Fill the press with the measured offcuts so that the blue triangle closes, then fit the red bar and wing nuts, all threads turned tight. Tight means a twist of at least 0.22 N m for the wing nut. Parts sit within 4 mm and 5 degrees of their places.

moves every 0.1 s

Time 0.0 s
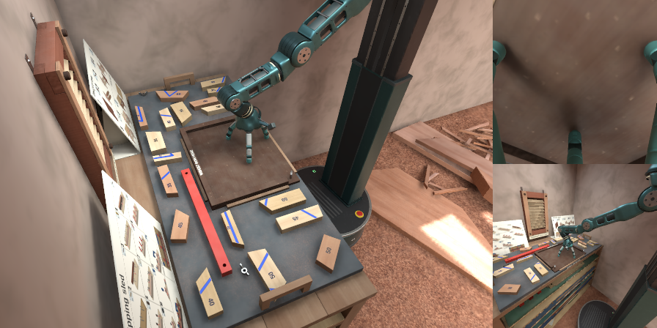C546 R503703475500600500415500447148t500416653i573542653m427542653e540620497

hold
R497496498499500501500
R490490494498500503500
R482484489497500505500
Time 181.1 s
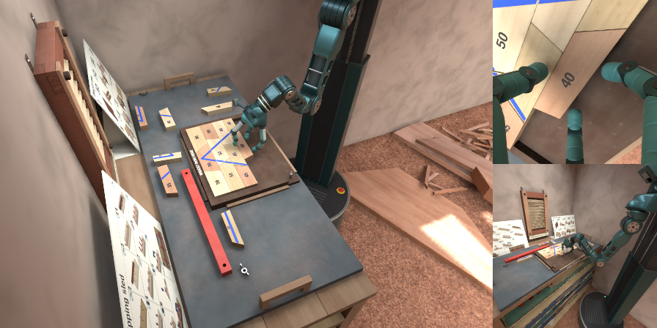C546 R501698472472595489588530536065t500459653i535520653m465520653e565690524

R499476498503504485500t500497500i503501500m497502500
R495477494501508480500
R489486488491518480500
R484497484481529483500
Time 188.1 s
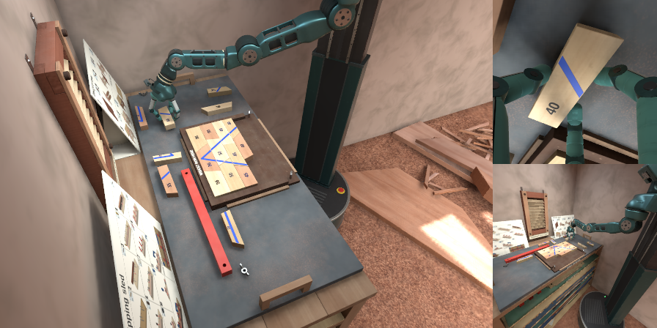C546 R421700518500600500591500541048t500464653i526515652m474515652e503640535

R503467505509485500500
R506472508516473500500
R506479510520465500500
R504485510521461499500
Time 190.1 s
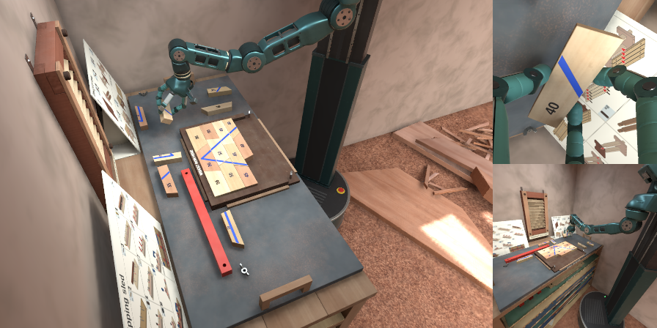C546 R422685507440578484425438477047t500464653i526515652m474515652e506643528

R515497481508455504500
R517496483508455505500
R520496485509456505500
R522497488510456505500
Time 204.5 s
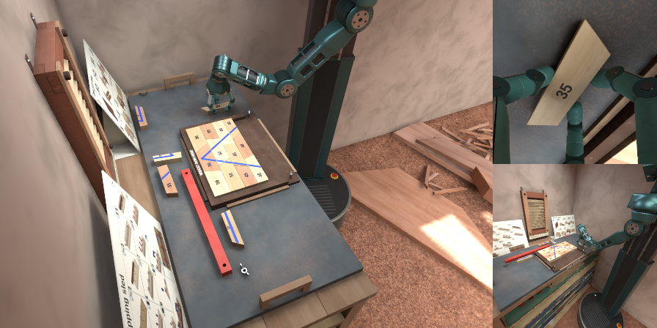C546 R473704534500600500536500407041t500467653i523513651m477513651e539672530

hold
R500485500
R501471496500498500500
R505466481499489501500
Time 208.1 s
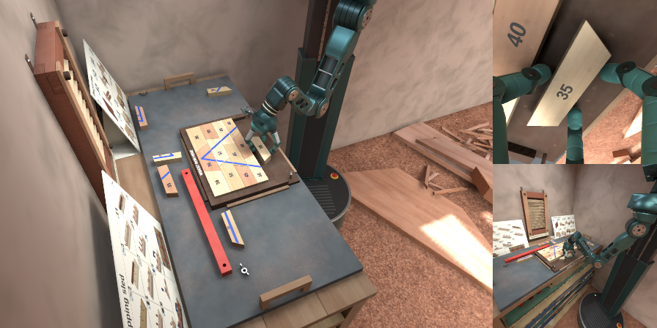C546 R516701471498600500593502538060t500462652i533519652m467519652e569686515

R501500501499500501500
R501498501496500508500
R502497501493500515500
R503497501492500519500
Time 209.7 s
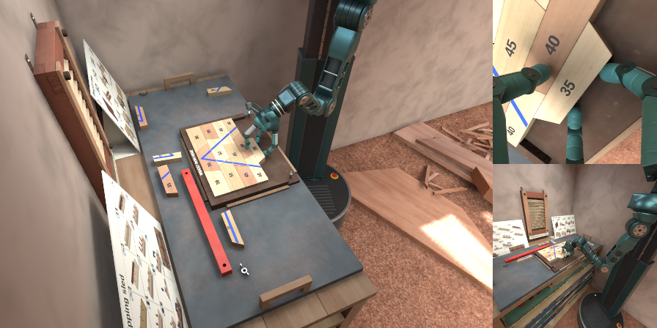C546 R511700469468594487587535535060t500462652i533519653m467519652e579691523

Ri499499500m501499500
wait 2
R501498501i498499500
R504495502500500500500m502499500
R505489502502500495500
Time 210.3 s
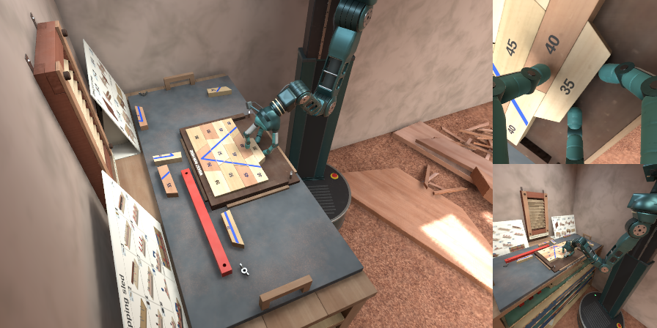C546 R511699469468594487587535535059t500462652i532519653m467519652e579691523

R503482501505500490500t500498500i502501500m498501500
R498476502507502484500i503502500
R492477506508505481500t500498500m497502500
R479486521505513485500
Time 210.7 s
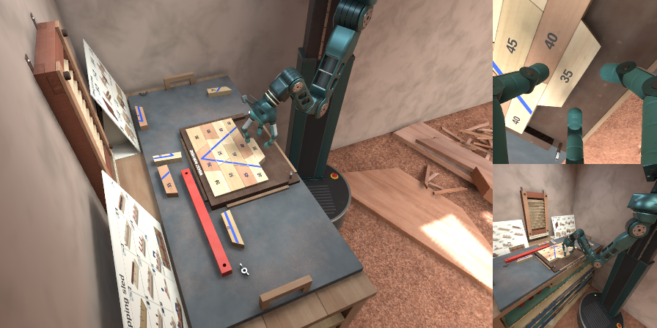C546 R511690471487599495593513534062t500460652i534520653m466520652e566684512

R469497537502522490500
R465503548501528494500
R465504551501530496500
R467504552501530496500
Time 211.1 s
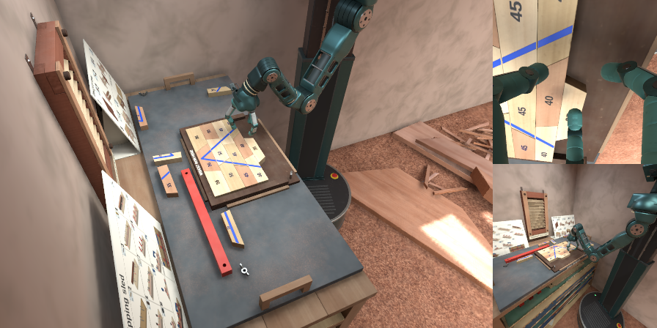C546 R498691489498600499600502498064t500460652i535520653m465520652e556680515

R468503552501529497500
R469502554501529498500
R472501556500529499500
R475500557500529500500
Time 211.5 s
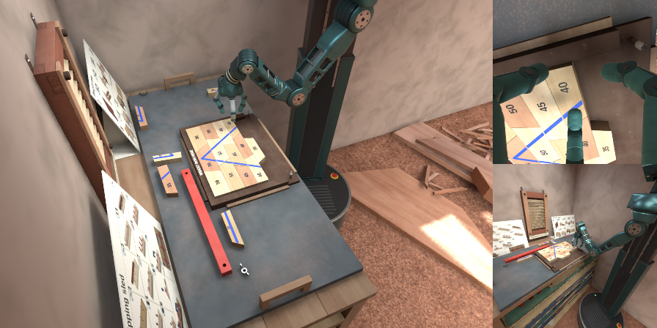C546 R487692509502600499592498462064t500460652i535520653m465520652e547677523

R477500557501528500500
R479500557501528500500
R481500558501528501500
R484501559501527501500
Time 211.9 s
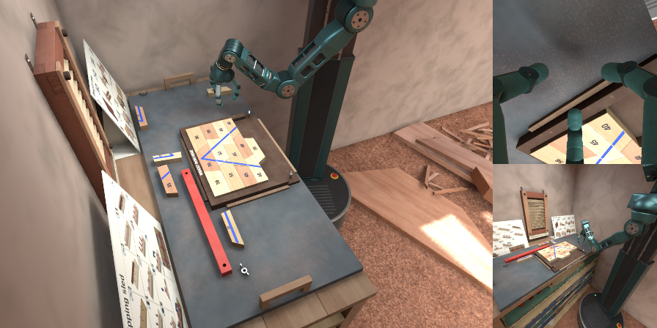C546 R477692537502600498565497424064t500460652i535520653m465520652e540674532

R488501559501526501500
R492502557501524501500
R495502552502522501500
R497502539502517501500
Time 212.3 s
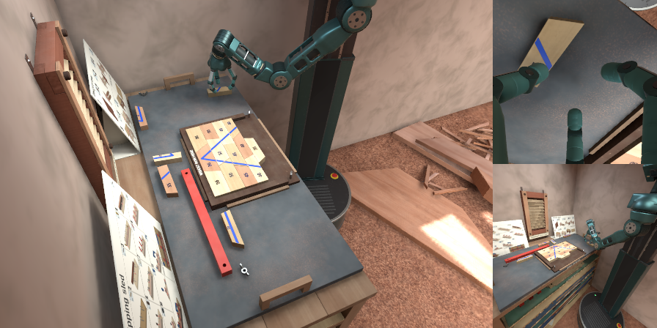C546 R474693561501600499534499406064t500460652i535520653m465520652e535670543

R498501526501511501500
R499501512501505500500
hold
hold
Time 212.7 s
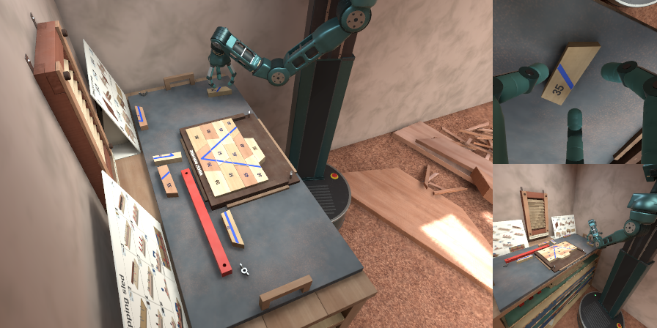C546 R473693568501600500524500403064t500460652i535520653m465520652e534669546

hold
R500510500
R500520499
R500523499
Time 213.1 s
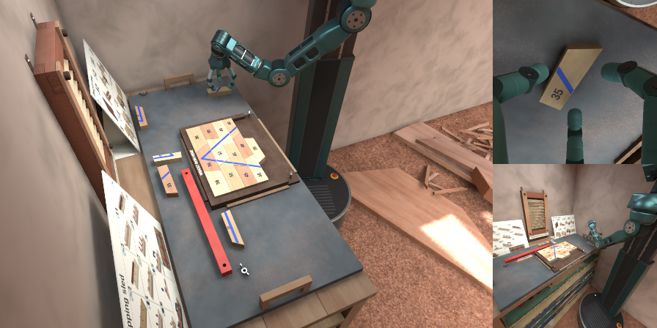C546 R473697568501600500525500403064t500460652i535520653m465520652e536670546

R500519499
R500514500500500501500
R500509500
R500505500
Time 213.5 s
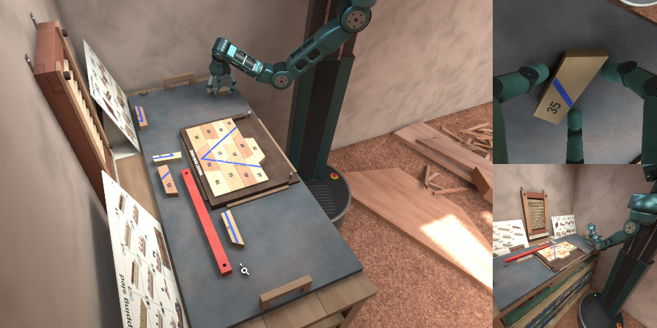C546 R473703567500600500525500403064t500460652i535520653m465520652e538673546

hold
hold
Rt500503500i497498500m502499500
Rt500508500i492496500m507496500
Rt500512500i489494500m510494500
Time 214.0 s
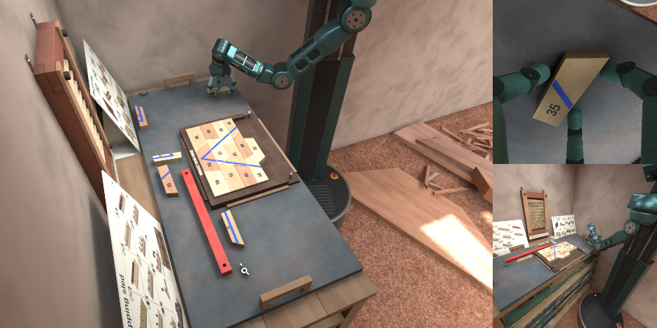C546 R473704567500600500525500403058t500463652i532519653m467519652e538673545

Rt500512500i490494500m510494500
Rt500501499i498499499m502499499
Rt500504498i495497497m505497498
Rt500509496i490494495m509495496
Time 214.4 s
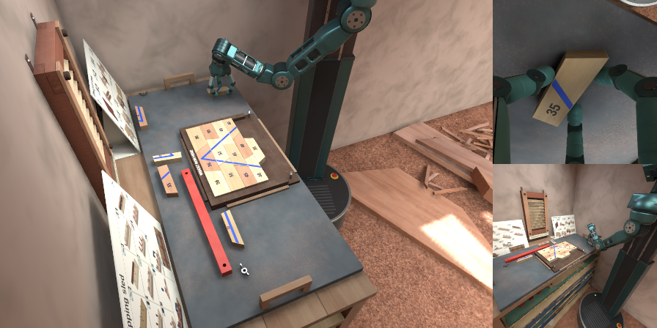C546 R473704567500600500525500403047t500467653i527515652m472516652e538673545

Rt500511496i490494496m509494496
Rt500513496i490494497m509494497
Ri492495497
Rt500512497i493495498m507495498
Ri493494498m506495498
Rt500512496i493494497m506495497
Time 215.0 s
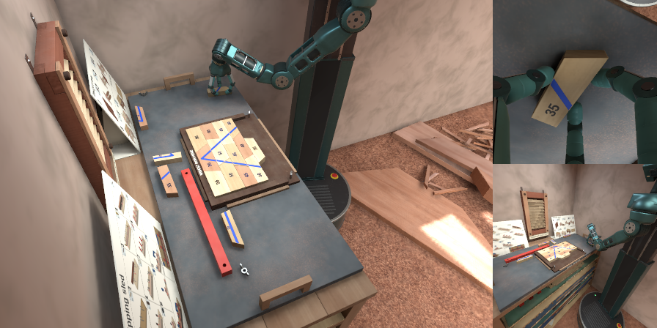C546 R473704567500600500525500403042t500467653i524514651m476514651e538673545

R501497500i493494497m505495498
R501484500i494494497m505494498
R500471496500498500500i494493497m505494498
R498468479500493500500i495493497m505494498
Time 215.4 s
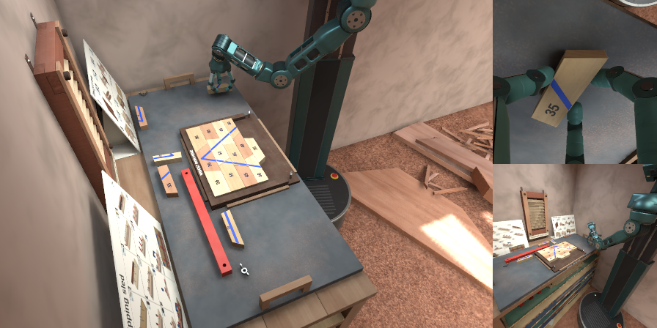C546 R473700567500600500525500403042t500467653i523514651m476514651e536671545

R497473459500486501500i495493497m504493498
R500482444500482501500i495492497m504493498
R503489438500479500500i495492498m504493498
R508495437499478499500i495492498m504493498
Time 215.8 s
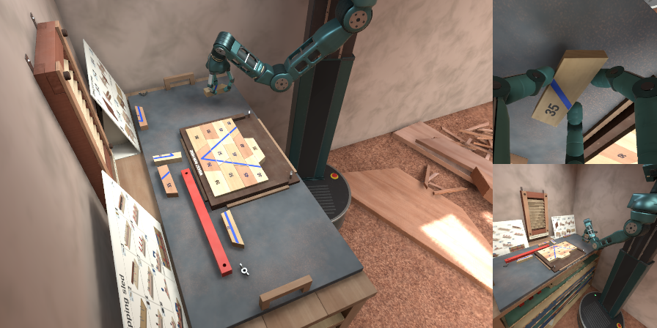C546 R472690549499600500544501410042t500467653i523514651m476514651e536670536

R512498438499478498500i496492498m504493498
R516500439500478498500i496492497m503493498
R518500439500478499500t500513496i496492497m503493498
R521500439499477500500i496492497m503492498
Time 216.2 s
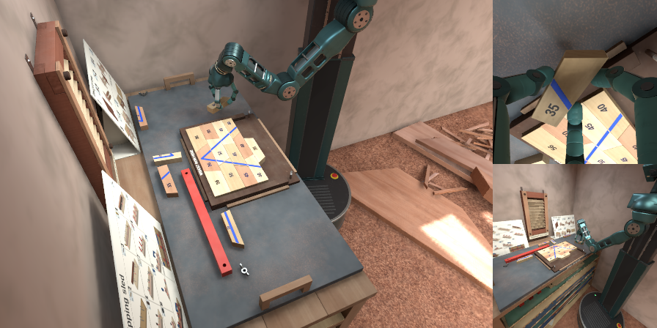C546 R477689523501600500571500429042t500467653i524514651m476514651e540672523

R523500440499477500500i496491498m503492498
R526500441500476499500i497491498m502492498
R528500443500476500500i497491498m502492498
R530500444499476500500i497491498m502492498
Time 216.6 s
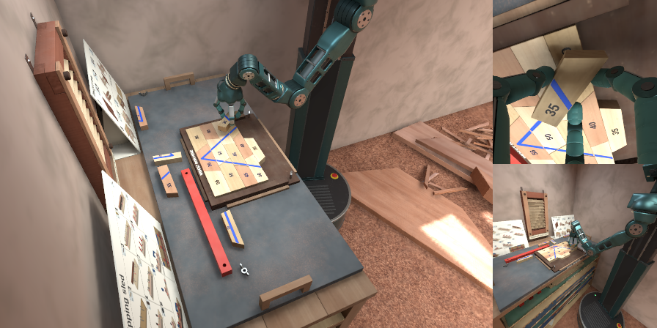C546 R488689495501600501592500462042t500467653i524514651m476514651e548674513

R532500446499477501500i497491498m502492498
R534500447499477501500i497491498m502492498
R537500448499476501500i497491498m502492499
R539501450499476501500i497491498m502492499
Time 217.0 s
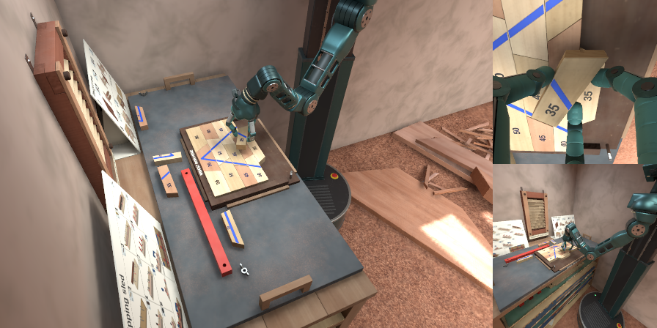C546 R500689474499600501600501491042t500467653i524514652m476514651e556676504

R541503453499476501500i497491498m502492499
R544506458499477500500i497491498m502492498
R542508465499479500500i497491498m502492498
R533507475499485500500i497491498m502492498
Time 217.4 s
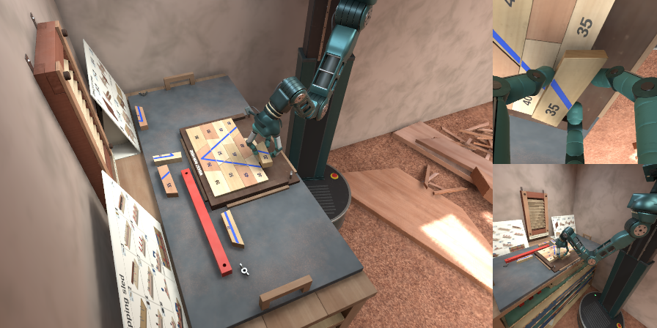C546 R517691455498600500597502525042t500467653i524514652m476514652e566678499

R522505484500490500500i497491498m502492498
R510502492500495499500i497491498m502492498
R503501498i497491498m502492498
Ri497491498m502492498
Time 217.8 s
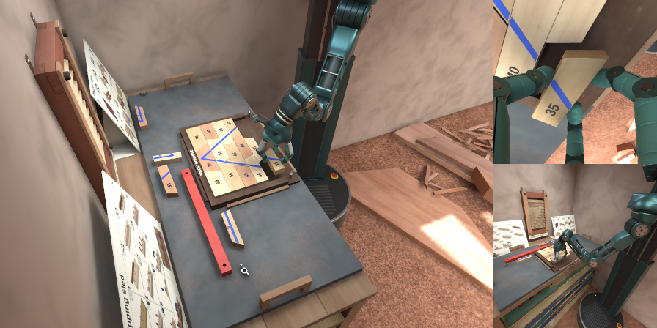C546 R525693449498600499593502537042t500467653i524514652m476514652e569678499

Ri497491498m502492498
Ri497491498m502492498
R500500499i497491498m502492498
R500502499499500501500i497491498m502492498
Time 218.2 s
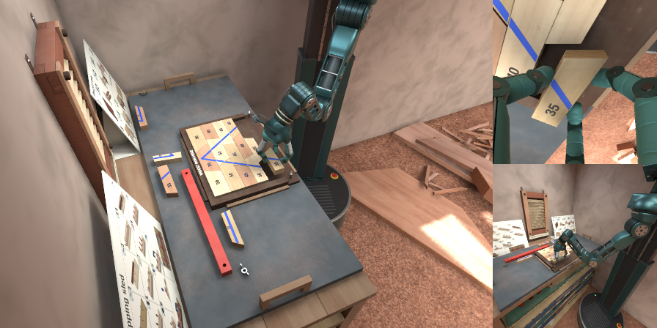C546 R525693449499600499593502537042t500467653i524514652m476514651e569678499

R500507499i497491498m502492498
R501512500i497491497m502492498
R501514500i497491497m502492498
R500513500i497491498m502492498
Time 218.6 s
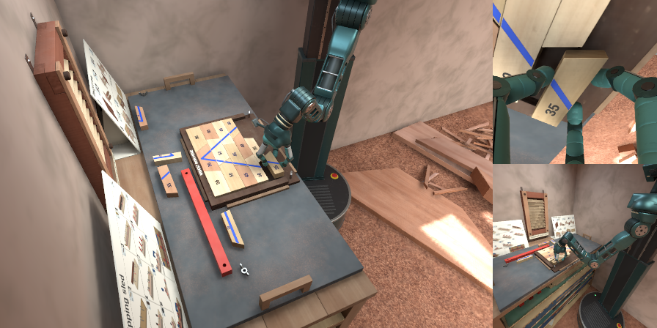C546 R525697448498600498593503537042t500467653i524514651m476514651e570680501

R500510500t500513495i497492498m502492498
R500508500i497492498m502492498
R500505500i497492498m502492498
Rt500510497i497494499m502495499
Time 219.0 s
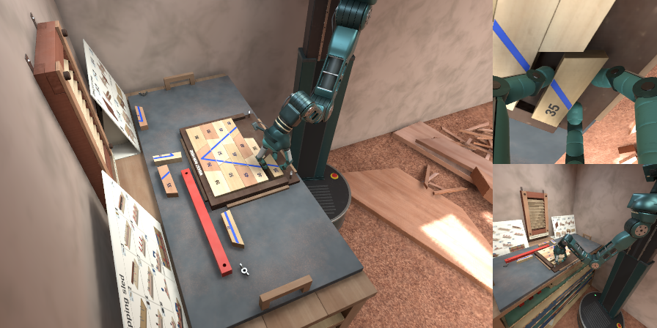C546 R525701448498600498593503537042t500467652i524514651m476514651e571681502

Rt500503500i499498500m500498500
R500500500t500499500i501500500m499500500
Rt500499500i501501500m499501500
Rt500499500i502501500m498501500
Rt500499500i503502500m497502500
Rt500497500i504502500m496502500
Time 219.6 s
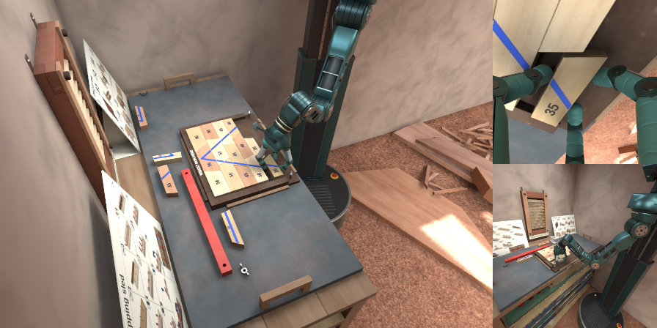C546 R525701448498600498593503537047t500464653i525515652m474515652e571681502

Rt500496499
Rt500498499i504502500m497502500
Rt500501500m497502501
R500500500500500501500i503502500
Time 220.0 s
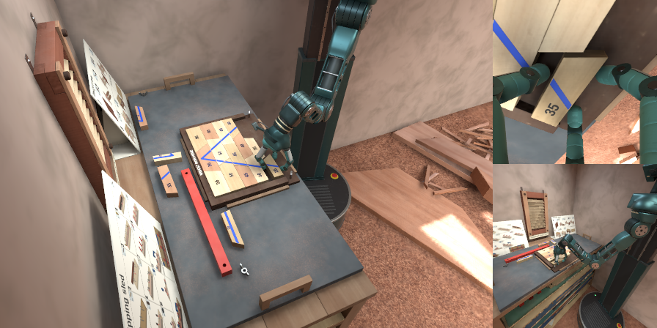C546 R525701448498600498593503537055t500461652i529517652m470517652e571681502

R501498501497500508500i502501501
R502497501494500515500m499501500
R504497502492500519500
R504498502492500518500
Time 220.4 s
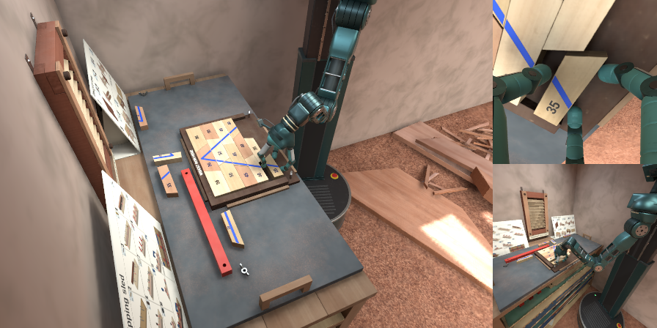C546 R525700448480598492591522536057t500463653i532518653m468518652e578686508

R503499501495499513500
R500500500497500507500
R496500497499500503500
R492500496
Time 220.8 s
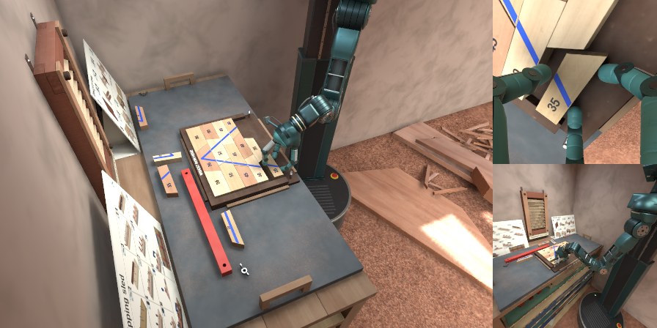C546 R526700449468594487587535535058t500463653i532518653m468519652e582688512

R490500494
R490500495
R491500495
R492500496
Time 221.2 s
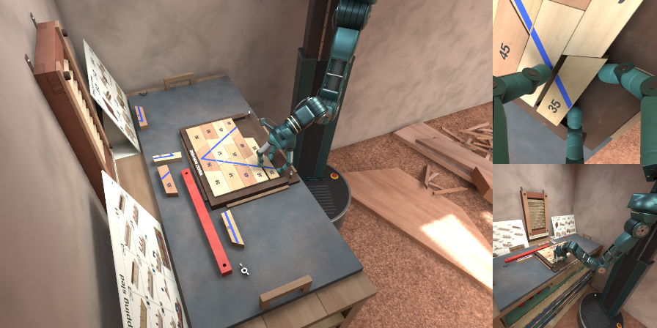C546 R521700446467594487587535535058t500463653i532518653m468519652e580687510

R494500497
R497500498
hold
hold
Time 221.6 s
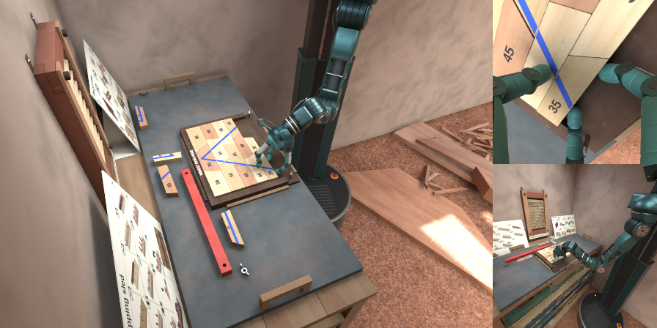C546 R520700446468594487587535535058t500463653i533519653m468519652e579687509

R501498500i500500499
R504495501500500500500
R505488502502500495500
R504481501504500490500t500497500i502501500m498501500
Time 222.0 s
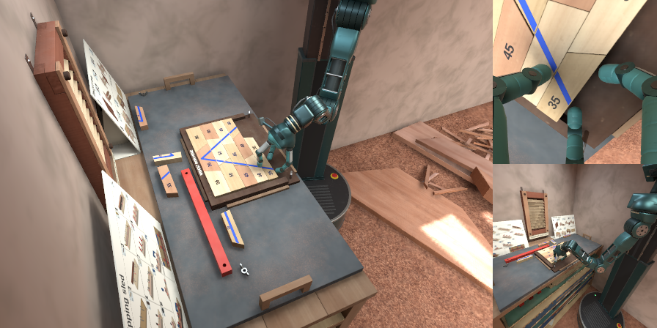C546 R521697446470595488588532536058t500463653i532519652m468519652e579686508

R500476497506499485500i503501501
R498477490508497482500m498501500
R500485471507492487500
R503495453505486494500
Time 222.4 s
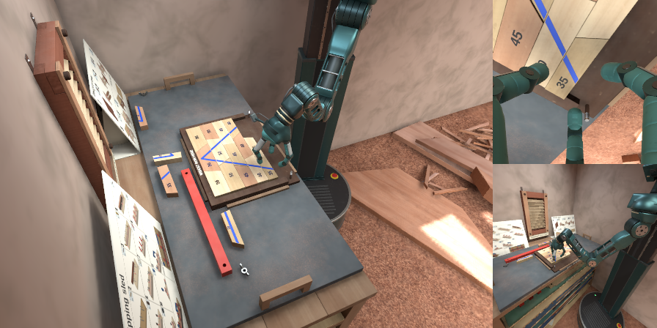C546 R522689443489599495591512540063t500460653i535520653m466520652e568676495

R508500443503483499500
R510500441501482500500
R512501442500482500500
R512500443499483501500
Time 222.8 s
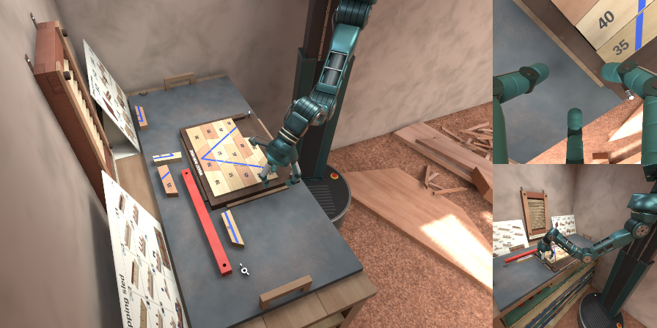C546 R525689417494600498577506564063t500460653i535520653m466520652e567664482

R514500445497484501500
R516499448496484501500
R517498451495485501500
R517497455495487501500
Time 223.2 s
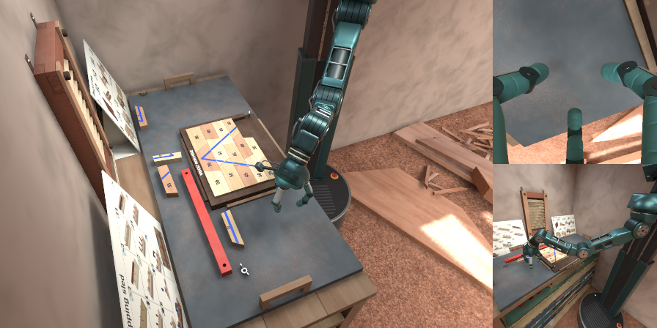C546 R531689395494600494561509579063t500460653i535520653m466520652e568652472

R514497465495490501500
R509498476496493501500
R505499487497496501500
hold
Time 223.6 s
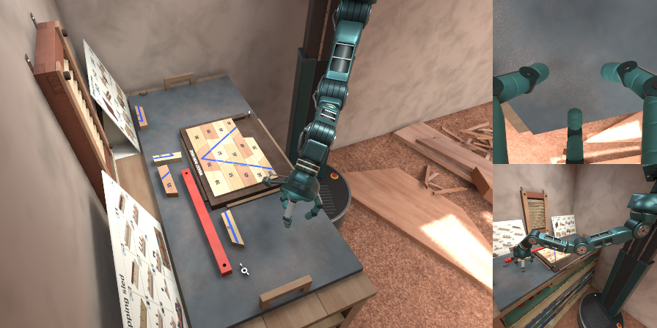C546 R535688384494599489551513585063t500460653i535520653m466520652e569644467

hold
hold
B500500497
B500500487
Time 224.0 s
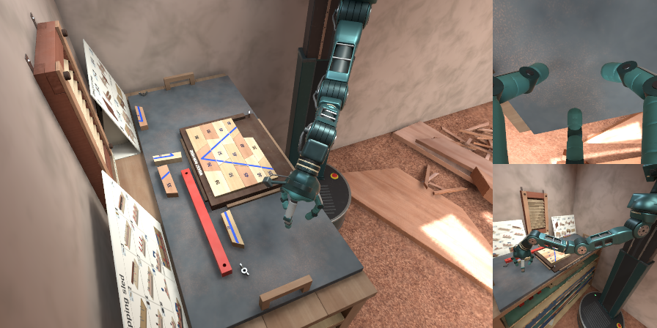C546 R535687384493599488551514585063t500460653i535520653m466520652e569644468

B499500473
R498501501 B499500458
B499500446
B499500437
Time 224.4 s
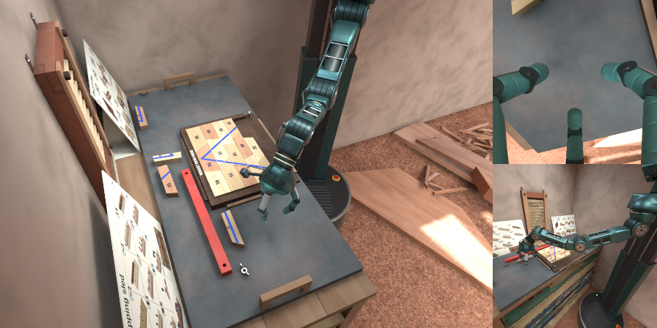C546 R515688392492599489560514579063t500460653i535520653m466520652e559644471

R499500500 B499500430
B498500425
R499499501 B498500423
B498500424
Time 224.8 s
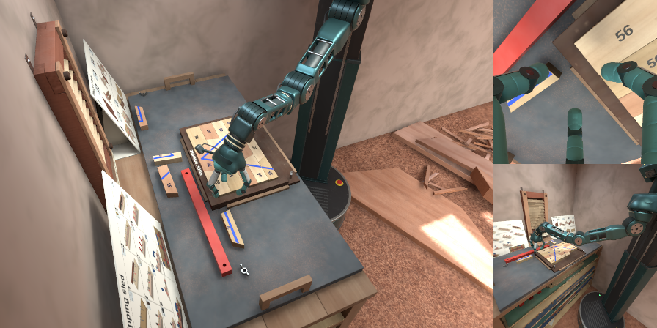C546 R486688410490599491574514566063t500460653i535520653m466520652e541644481

B499500427
B499500434
R501500499 B499500444
R502500498 B498500456
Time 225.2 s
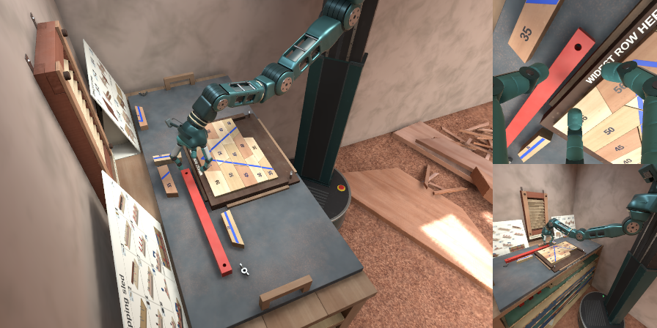C546 R454688438488599493587514548063t500460653i535520653m466520652e526644493

B499500469
B499500483
R501500499 B504500494
R501500498 B517500497
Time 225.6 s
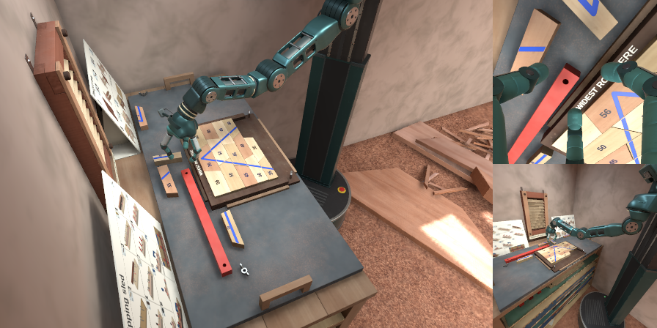C546 R447687447488599493589514543063t500460653i535520653m466520652e522644498

B533500495
R498503496 B544500493
B547500492
B539500493
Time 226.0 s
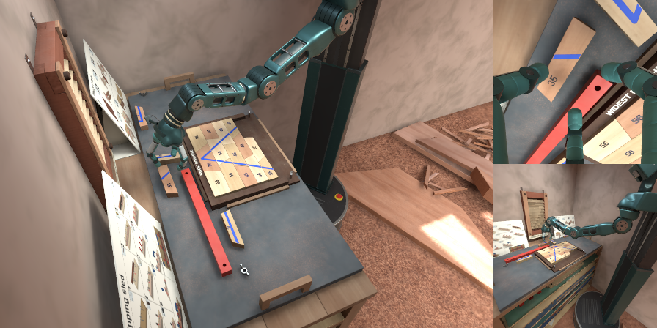C546 R436688436488599494590514540063t500460653i535520653m466520652e512644485

B523500496
hold
hold
hold
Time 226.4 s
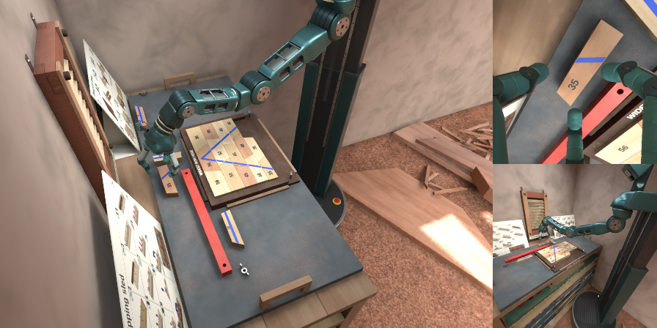C546 R433688432488599494591514540063t500460653i535520653m466520652e509644480

hold
hold
hold
hold
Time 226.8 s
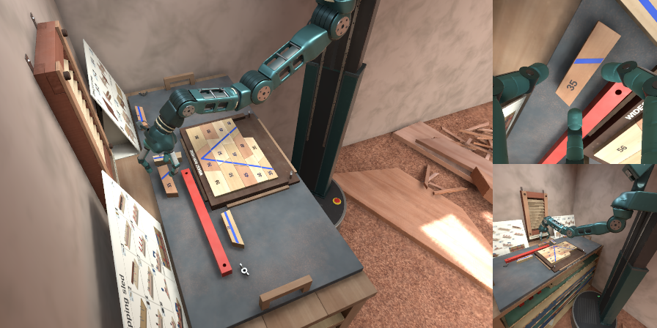C546 R432688432488599494591513540063t500460653i535520653m466520652e509644481

hold
hold
hold
R501508500501500499500
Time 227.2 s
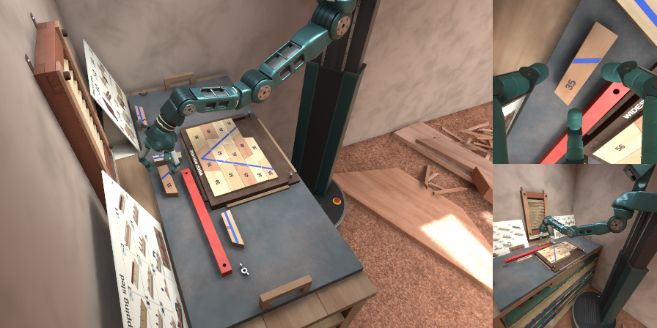C546 R433687433488599494591514540063t500460653i535520653m466520652e509644481

R504515501501500498500
R506517502501500498500
R506515502501499498500
R504512502
